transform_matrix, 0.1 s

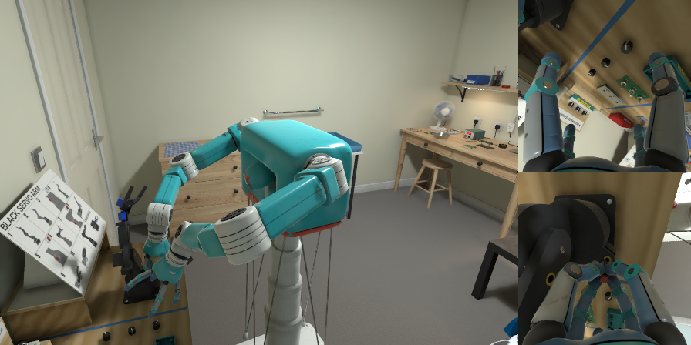R 498 -6 901, 18 -2 -98, -61 78 -13, 8, tips 0 -9 122, 9 0 123, 0 12 122, -12 0 123. L 517 144 934, 57 -6 -82, -82 10 -57, 126, tips 0 73 123, 73 0 123, 0 -73 123, -73 0 123. Base. Camera 504 897 1595, -37 -85 -38, -92 39 0
right matrix: -0.774 -0.608 0.178 0.498 -0.621 0.784 -0.021 -0.006 -0.127 -0.127 -0.984 0.901; gripper: 0.008; thumb: 0.000 -0.009 0.122; index: 0.009 0.000 0.123; middle: 0.000 0.012 0.122; ring: -0.012 0.000 0.123
left matrix: -0.115 -0.816 0.567 0.517 -0.993 0.097 -0.063 0.144 -0.004 -0.571 -0.821 0.934; gripper: 0.126; thumb: 0.000 0.073 0.123; index: 0.073 0.000 0.123; middle: 0.000 -0.073 0.123; ring: -0.073 0.000 0.123
base: 0.000 0.000 0.000

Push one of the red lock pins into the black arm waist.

right matrix: -0.773 -0.609 0.177 0.501 -0.621 0.784 -0.019 -0.005 -0.127 -0.124 -0.984 0.899; gripper: 0.000; thumb: -0.002 -0.003 0.119; index: -0.003 0.006 0.116; middle: -0.006 -0.009 0.109; ring: 0.009 0.006 0.110
left matrix: -0.115 -0.816 0.566 0.517 -0.993 0.097 -0.063 0.144 -0.003 -0.570 -0.822 0.934; index: 0.073 0.000 0.124
